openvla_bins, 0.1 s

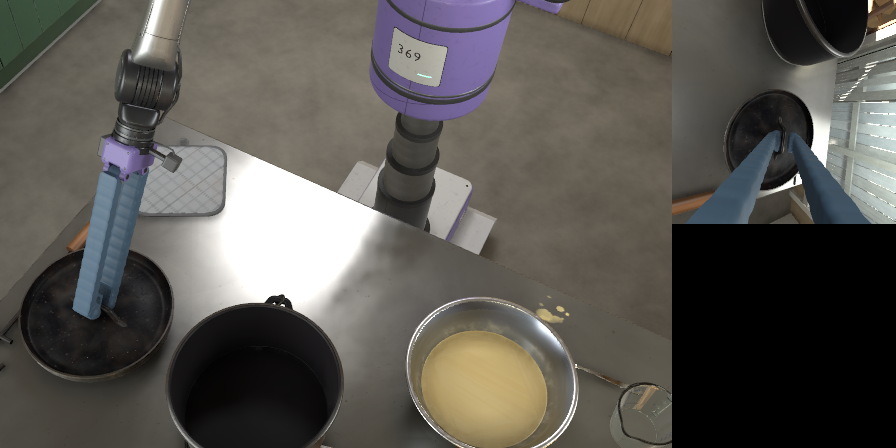R -425 132 1433, -30 88 37, -34 26 -90, 18. Camera 1343, 6 -58 -81

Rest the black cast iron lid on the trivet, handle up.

128 128 128 128 128 128 32
